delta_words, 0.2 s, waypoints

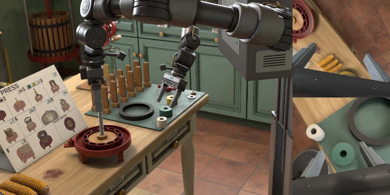R 32 844 1939, -46 82 -34, -60 0 80, 80. L -184 585 1389, 0 100 0, 12 0 -99, 110. Base. Camera 916, -2 39 92, 100 6 0

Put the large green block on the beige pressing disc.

R right 1 down 23 tipaway 0 L right 0 B500500500
